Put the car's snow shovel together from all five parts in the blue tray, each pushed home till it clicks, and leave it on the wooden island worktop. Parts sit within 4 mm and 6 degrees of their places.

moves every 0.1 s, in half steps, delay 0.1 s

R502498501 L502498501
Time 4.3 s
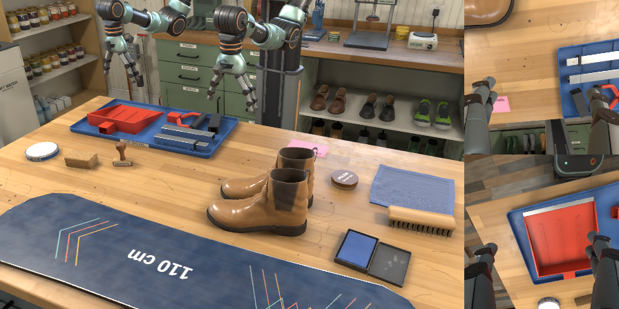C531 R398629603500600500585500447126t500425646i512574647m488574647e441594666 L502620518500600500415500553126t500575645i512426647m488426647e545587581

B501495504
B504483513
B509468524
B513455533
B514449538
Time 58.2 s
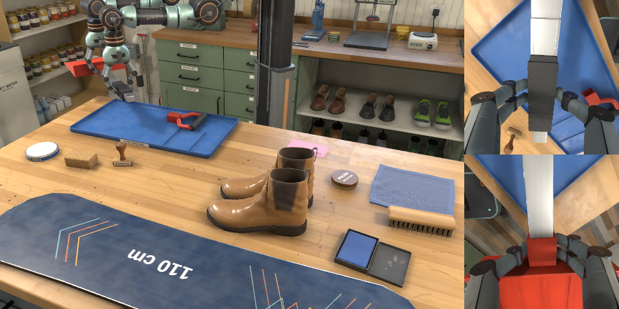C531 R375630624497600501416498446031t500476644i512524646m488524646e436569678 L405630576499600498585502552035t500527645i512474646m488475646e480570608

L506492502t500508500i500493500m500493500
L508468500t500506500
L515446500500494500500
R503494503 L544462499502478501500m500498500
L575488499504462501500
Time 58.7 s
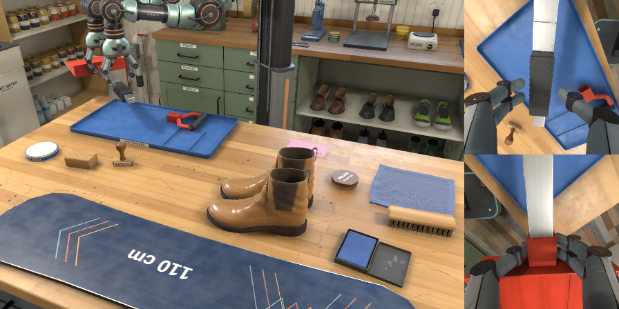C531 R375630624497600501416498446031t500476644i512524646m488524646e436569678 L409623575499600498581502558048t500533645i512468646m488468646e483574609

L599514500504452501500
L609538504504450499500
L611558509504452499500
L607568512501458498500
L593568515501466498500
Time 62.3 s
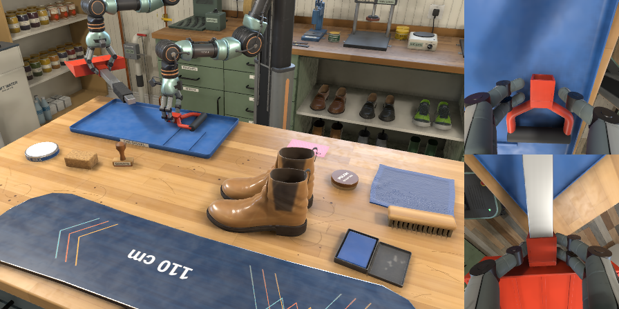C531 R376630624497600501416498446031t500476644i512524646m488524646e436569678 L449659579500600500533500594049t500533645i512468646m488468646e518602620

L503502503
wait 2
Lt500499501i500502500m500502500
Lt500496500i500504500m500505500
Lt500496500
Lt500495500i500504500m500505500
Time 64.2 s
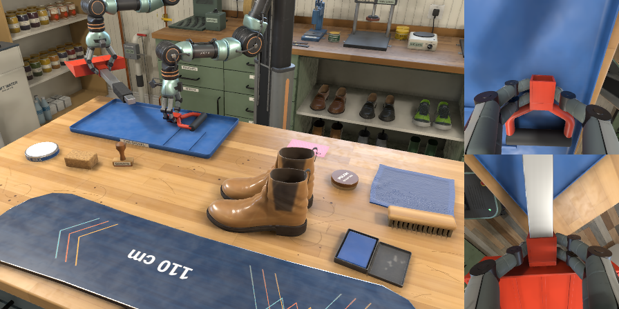C531 R375630624497600501416498446031t500476644i512524646m488524646e436569678 L449660579500600500533500594026t500522645i512479646m488479646e518602620

L502478501t500465481
L501462502
L501448502
L501446502
L501450502
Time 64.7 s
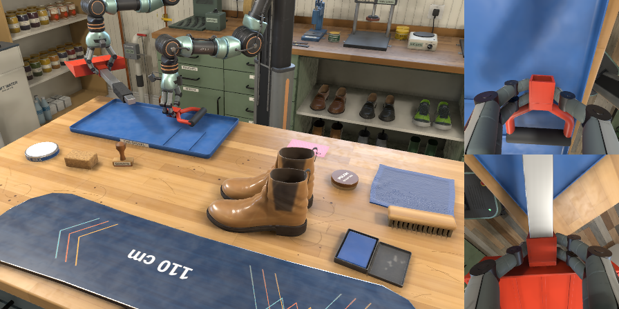C531 R375630624497600501416498446031t500476644i512524646m488524646e436569678 L449651579499600500533500594026t500522644i512479646m488478646e517602620

L501468502
hold
hold
hold
R499486520501500502500 L488492491499508498500
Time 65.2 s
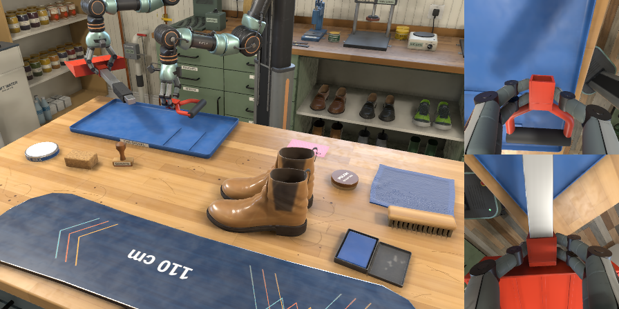C531 R375630624497600501416498446031t500476644i512524646m488524646e436569678 L449646579500600500533500594026t500522644i512479646m488478646e516602620

R495478540505500503500i500469486 L470488480499518498500
R495472557507500506500 L456482470498528499500
R496468567509500506500 L448476463498536499500
R503470565509500505500 L444468460499540498500
R506472555507502504500 L445464458499540498500
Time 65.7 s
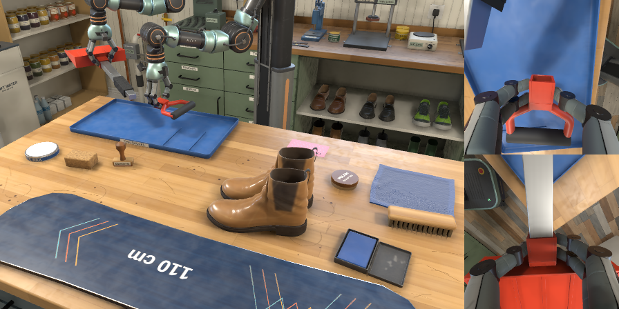C531 R374624638492599508416497446031t500476644i512524646m488524646e441578684 L436641570502600499558500582026t500522644i512479646m488478646e504594611

R508478539 L450464464498536499500
R507484527504500501500 L457466476498532499500
R506490516 L466470497500522500500
L474480518500510500500
L483488524
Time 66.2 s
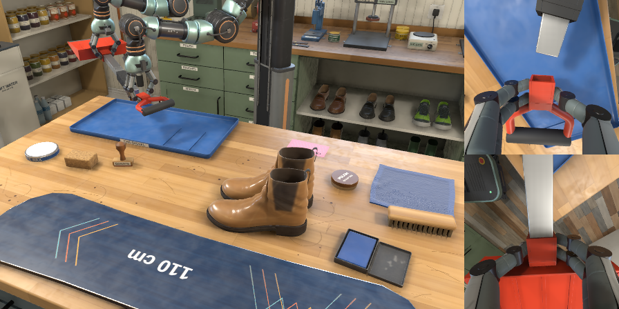C531 R375621645490599511416498446031t500476644i512524646m488524646e443582686 L425634566502600499576499565026t500522644i512479646m488478646e493584606

L490492522
L497494512
L501496504
hold
hold
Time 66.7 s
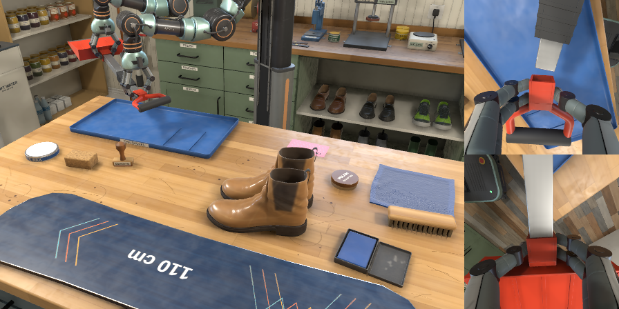C531 R375621645490599511416498446031t500476644i512524646m488524646e443582686 L423633569502600498576499565026t500522644i512479646m488478646e492584607

hold
Lt500466482
R501494502
hold
R502494501
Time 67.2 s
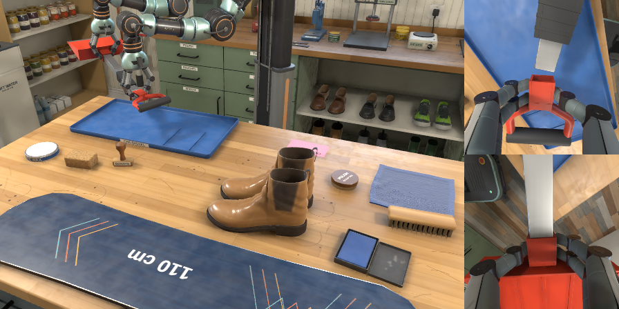C531 R375621645490599511416498446031t500476644i512524646m488524646e442581686 L423633569502600498576499565026t500522644i512479646m488478646e492584607

hold
hold
hold
B499502504
B497507516
B493514533
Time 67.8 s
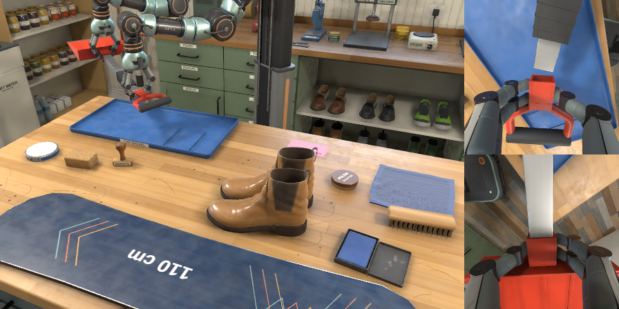C531 R376621642491599510417498445031t500476644i512524646m488524646e444581683 L426633566503600498575499567026t500522644i512479646m488478646e495584606

B489521549
B486525559
B484528564
R506494502 B484528566
B486525560
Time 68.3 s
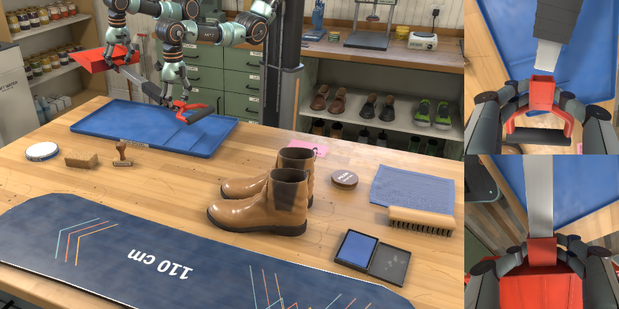C531 R405621602488599508431498428031t500476644i512524646m488524646e461582658 L470633539502600499558499581026t500522644i512479646m488478646e527584594

B489520550
B492514534
B496507517
B499504510
B499509519
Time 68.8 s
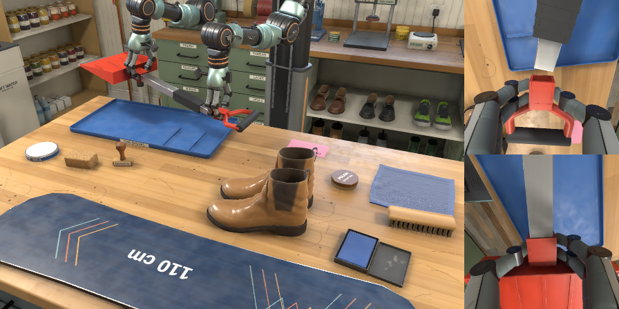C531 R422621585487599507440498420031t500476644i512524646m488524646e471581647 L494633530502600499549499587026t500522644i512479646m488478646e545584590

B498517536
B496525552
B495531561
B495533564
B495531563
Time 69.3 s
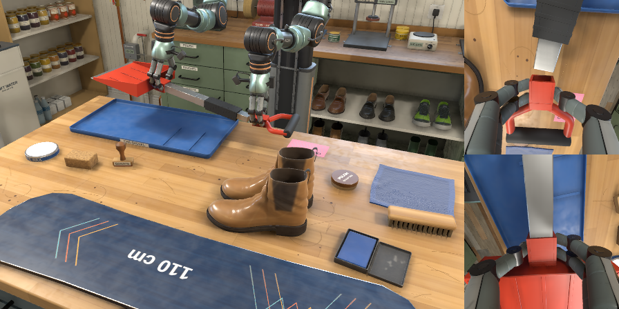C531 R455621555486599504456498410031t500476644i512524646m488524646e491581626 L536634515503600500531499595026t500522644i512479646m488478646e574584585

B495527558
B496521546
B498514530
B499506513
B501505512
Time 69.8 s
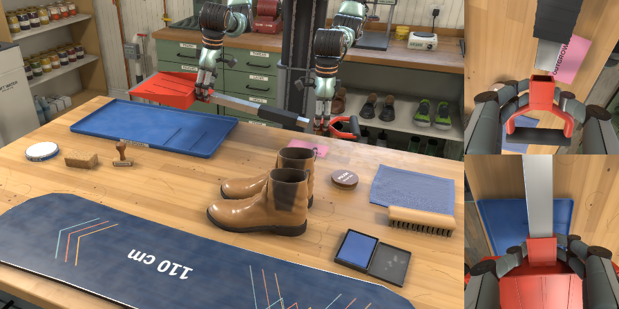C531 R484621538485599502470498405031t500476644i512524646m488524646e509581613 L570633511502600500517499599026t500522644i512479646m488478646e597584585

B503510524
Rm500474491 B504519540
B505527554
Lt500467483i500529487m500531486 B506531563
B506532565
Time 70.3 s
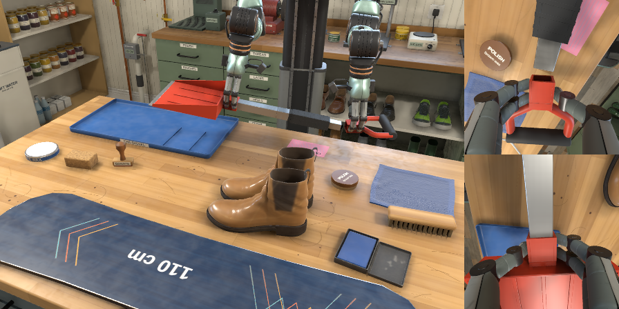C531 R514621520486599500485498401031t500476644i512524646m488524646e528581598 L604633507503600501501499600026t500522644i512479646m488479646e620584584

B505531564
B504526553
B503519541
B502512527
hold
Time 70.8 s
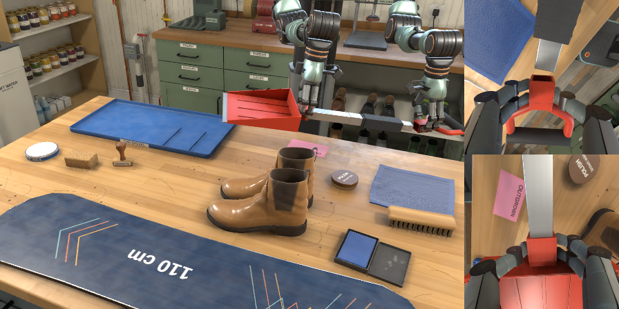C531 R556621507485599497504498400031t500476644i512524646m488524646e554582586 L646633510502600501482499598026t500522644i512479646m488479646e646584589

hold
hold
hold
hold
hold
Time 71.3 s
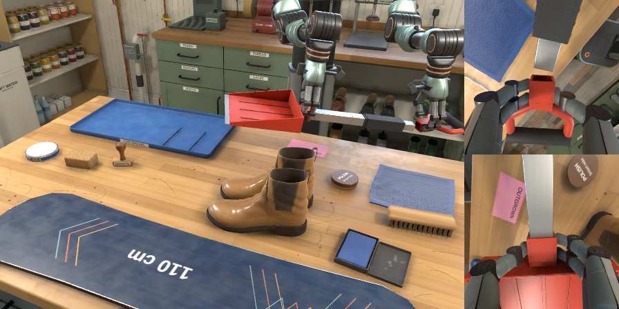C531 R554621506486599497504498400031t500476644i512524646m488524646e554581586 L644633510503600501482499598026t500522644i512479646m488479646e646584589

hold
R499496504
hold
hold
hold
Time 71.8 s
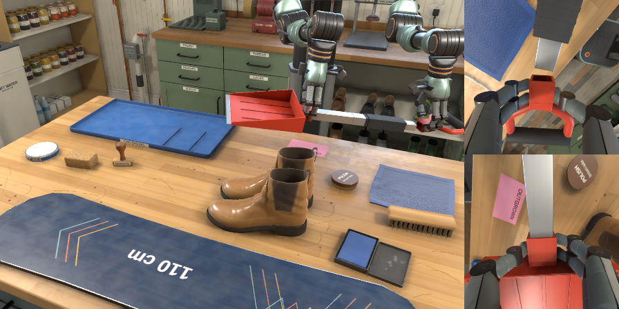C531 R555621506486599497504498400031t500476644i512524646m488524646e554581586 L645633510503600501482499598026t500522644i512479646m488479646e647584589

hold
hold
hold
hold
hold
L488494505
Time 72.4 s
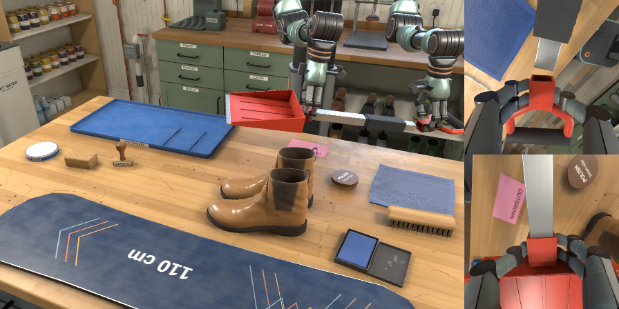C531 R555621507486599497504498400031t500476644i512524646m488524646e554581586 L645633510503600501482499598026t500522644i512479646m488479646e646584589

L479492507498500499500
L482494505
L491496504
L495498503
L497500503
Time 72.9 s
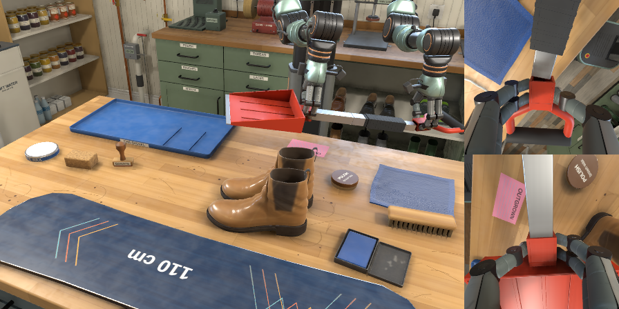C531 R555621507486599497504498400031t500476644i512524646m488524646e554581586 L641633510503600500482500598026t500522644i512479646m488479646e644584590

L499504504
L497506503
L498504501
L499498498
L501496498
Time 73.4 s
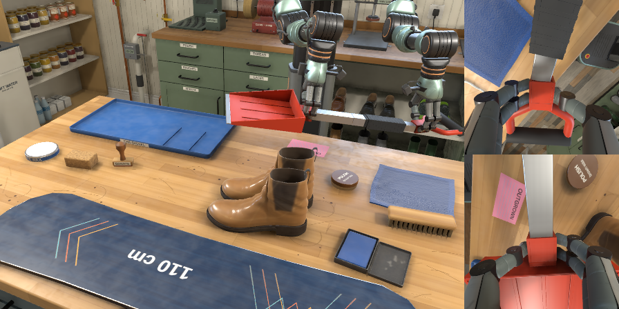C531 R555621507486599497504498400031t500476644i512524646m488524646e554581586 L641634510503600500482500598026t500522644i512479646m488479646e644583589

L501496498
L496496499
L491496502
L491496504498508508500
L493494504496514514500
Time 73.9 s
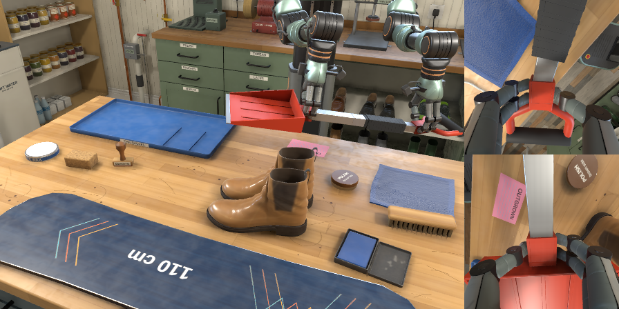C531 R555621506486599497504498400031t500476644i512524646m488524646e554581586 L639634509502600500483500599026t500522644i512479646m488479646e644583589

L495494505496516515500
L495494505496516515500
L495496503497512512500
L493498502498506508500
hold
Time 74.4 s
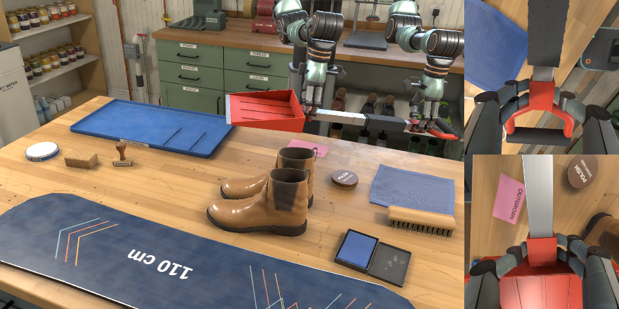C531 R555621507486599497504498400031t500476644i512524646m488524646e554581586 L638633509489599498496502600026t500522644i512479646m488479646e647585590

hold
L499496504500500500500
hold
L499496504
R507496504 L493496502
R514496504 L487494503
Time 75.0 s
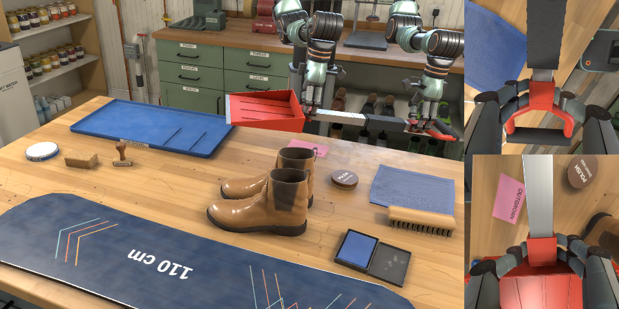C531 R555622507486599497504498400031t500476644i512524646m488524646e554581586 L636633509488599498496502600026t500522644i512479646m488479646e646584590

R515496504 L484494504
R515496504 L484494504
R519498505 L482494504
R524498504 L477492502
Ri500472489m500471488 Lt500465481i500527488m500530487
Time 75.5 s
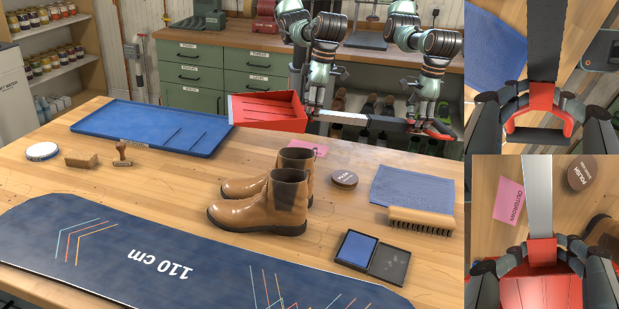C531 R557622506484599497503498400031t500476644i512524646m488524647e555581586 L635633509490599498496502600026t500522644i512479646m488479646e645584590

R523496506
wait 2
R525498507 L476492504
L474492503
R527498507 L472492503
R528498505 L470492502
hold
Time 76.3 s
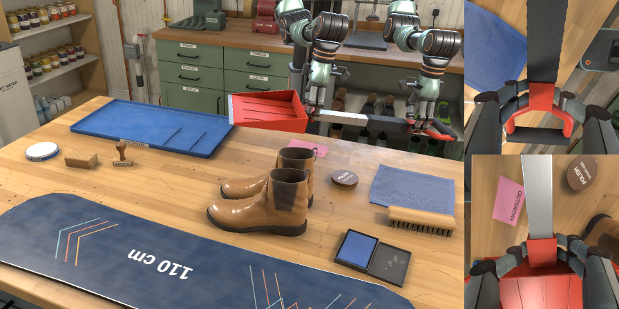C531 R557622506484599497503498400031t500476644i512524646m488524647e556581586 L635633509490600498496502600026t500522644i512479646m488478646e645584590

hold
hold
R521498508 L479490503
R514496508 L485492502
R509496506 L491494504
R503496505 L497496503
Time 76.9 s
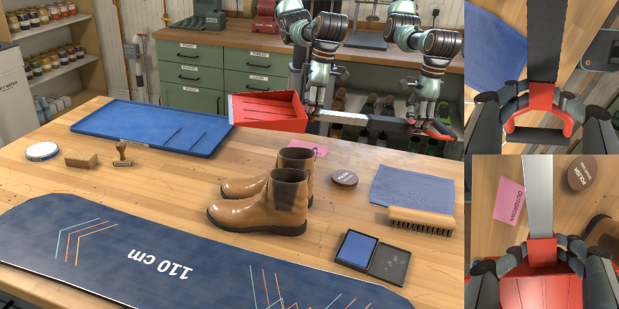C531 R557622506485599497504498400031t500476644i512524646m488524646e555581586 L635633509489599498496502600026t500522644i512479646m488478646e645584590

R497494505 L503496503
R491494504 L508498502
L509498505
L509498505
hold
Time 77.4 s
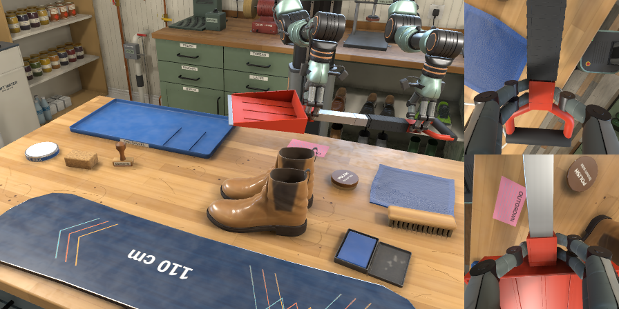C531 R556622507487599497504498400031t500476644i512525646m488524646e554581586 L635633509487599498497502600026t500522644i512478646m488478646e646584590

hold
R495506503 L503506503
R497520503499500498500 L499516504499500496500
R495534505499500496500 L497522505500500494500
R493540504500500494500 L495526505500500494500
R492544506500500494500 L495530505500500494500
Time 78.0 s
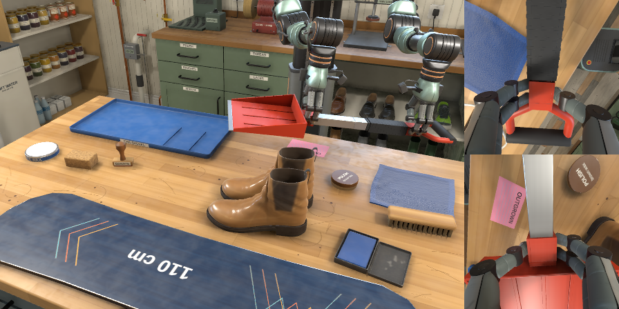C531 R556628507488599497504497400031t500476644i512525646m488524646e552583587 L635637509490599497497502600026t500522644i512478646m488478646e644585590

R493544504500500494500 L495530503500500494500
R493544504500502494500 L497530503500500494500
R493544504500502494500 L497530503500500494500
R493544504500500494500 L497530505500500494500
R493544504500500494500 L495528505500500494500
